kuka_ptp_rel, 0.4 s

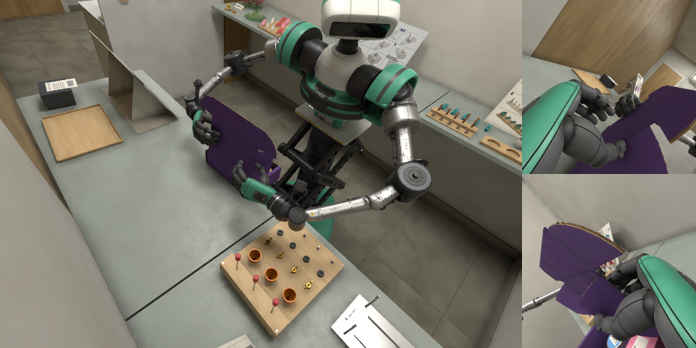R joints 41 57 -45 92 -20 50 158, 491 -119 988, -35 93 -10, 91 37 20, 34, tips 14 23 124, 21 72 125, 4 71 125, -12 67 121, -28 68 110. L joints 69 49 -79 79 -4 55 150, 513 65 990, -50 -86 -9, -84 51 -19, 37, tips 17 -21 124, 21 -73 125, 4 -73 125, -12 -74 122, -27 -76 109. Torso joints 238. Base. Camera 912 479 1574, -51 -46 -73, -75 66 11

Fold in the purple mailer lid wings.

R: PTP_REL {A1 -5.27, A2 -0.03, A3 4.15, A4 2.50, A5 -0.94, A6 2.63, A7 -15.39}
R: GRIP(39.6)
R: SET_thumb({thumb_x 0.0, thumb_y -2.3, thumb_z 0.1})
R: SET_index({index_x 0.0, index_y 0.9, index_z 0.0})
R: SET_middle({middle_x 0.0, middle_y 1.5, middle_z 0.0})
R: SET_ring({ring_x 0.0, ring_y 4.1, ring_z 0.0})
R: SET_little({little_x 0.0, little_y 4.1, little_z 0.0})
L: PTP_REL {A1 -3.97, A2 1.34, A3 3.36, A4 2.44, A5 -1.63, A6 3.00, A7 -14.76}
L: GRIP(36.9)
L: SET_thumb({thumb_x -0.4, thumb_y 1.0, thumb_z -0.1})
